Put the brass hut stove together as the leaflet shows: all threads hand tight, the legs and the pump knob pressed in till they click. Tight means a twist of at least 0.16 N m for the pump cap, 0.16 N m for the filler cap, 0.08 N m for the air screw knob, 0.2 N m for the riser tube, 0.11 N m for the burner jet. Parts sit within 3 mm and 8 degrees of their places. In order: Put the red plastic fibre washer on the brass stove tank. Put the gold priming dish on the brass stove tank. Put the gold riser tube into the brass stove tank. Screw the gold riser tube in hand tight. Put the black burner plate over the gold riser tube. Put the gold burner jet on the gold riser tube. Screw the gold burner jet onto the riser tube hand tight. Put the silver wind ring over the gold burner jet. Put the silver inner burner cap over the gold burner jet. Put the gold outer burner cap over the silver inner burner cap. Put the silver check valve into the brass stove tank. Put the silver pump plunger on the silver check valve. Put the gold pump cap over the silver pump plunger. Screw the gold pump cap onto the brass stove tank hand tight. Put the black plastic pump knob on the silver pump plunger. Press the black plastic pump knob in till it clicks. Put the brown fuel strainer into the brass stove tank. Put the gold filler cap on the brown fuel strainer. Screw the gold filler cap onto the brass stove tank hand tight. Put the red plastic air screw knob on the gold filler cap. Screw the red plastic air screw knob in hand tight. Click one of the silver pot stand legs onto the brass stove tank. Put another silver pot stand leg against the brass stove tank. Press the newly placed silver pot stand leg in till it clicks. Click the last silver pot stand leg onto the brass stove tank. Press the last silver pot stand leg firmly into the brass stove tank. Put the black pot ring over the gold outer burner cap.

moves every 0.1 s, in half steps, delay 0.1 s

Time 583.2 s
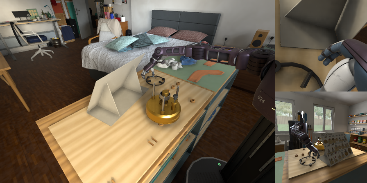C535 R521627478508600502404509473059t513503604i520575605m505575605r492533556l482533549e595569453

hold
R501514494t500506500i500497500m500498500
R501528494t500515500i500492500m500494500r500501498l500500499
R501536494t500507500i500496500m500497500r500501500l501500500
R503534496t500498500i500500501
R503520496i500502500r500500501l500500501
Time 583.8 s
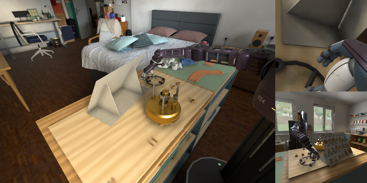C535 R521632478508600502404509472044t513513604i520569605m505571605r492534555l482533549e594572452

hold
hold
hold
R502498498t500506500i500495500m500490500
hold
Rt500506500i500494500m500495500
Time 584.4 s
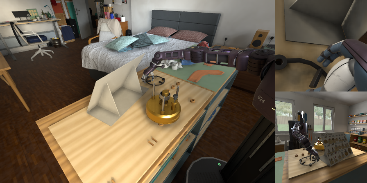C535 R521634478508600502404509473049t513508604i520570605m505569605r492534555l482533550e594573451

Rt500505500i500495500m500497500
Ri500495500m500501500
Rt500502500i500499500m500499500
Rt500508499i500498500m500496499r500500498l501500499
Rt501514498i499495499m500493498l501500498
R503494496r500500497
